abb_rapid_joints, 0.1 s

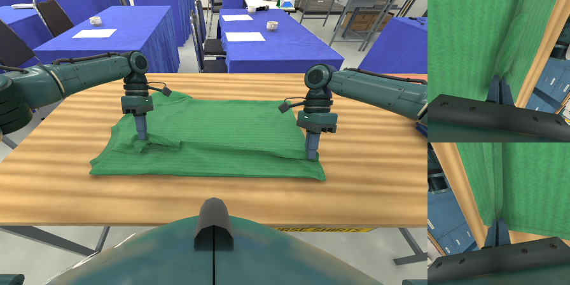R joints 85 46 -95 82 107 -108 -52, 416 -280 830, -54 -2 -84, 84 1 -54, 2. L joints 89 28 -101 59 112 -107 -59, 487 224 835, -54 -1 -84, -84 1 53, 4. Torso joints 297. Base. Head 0 48. Camera 108 0 1223, 67 0 -74, 0 -100 0
T_ROB_R: MoveAbsJ [85.0,45.8,-94.5,82.1,106.9,-108.5,-52.3], vmax, fine, tool0;
T_ROB_R: g_MoveTo 2.5;
T_ROB_L: MoveAbsJ [88.9,28.1,-101.1,58.7,112.3,-107.3,-59.4], vmax, fine, tool0;
T_ROB_L: g_MoveTo 3.6;
Set_torso [296.7];
Set_base [0.0,0.0,0.0];
Set_head [0.0,48.1];

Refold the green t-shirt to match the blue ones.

T_ROB_R: MoveAbsJ [85.5,45.5,-95.3,81.6,107.2,-108.2,-52.7], vmax, fine, tool0;
T_ROB_R: g_MoveTo 17.5;
T_ROB_L: MoveAbsJ [88.9,27.8,-101.1,58.0,112.2,-107.5,-59.7], vmax, fine, tool0;
T_ROB_L: g_MoveTo 18.6;
Set_base [0.2,0.0,0.0];
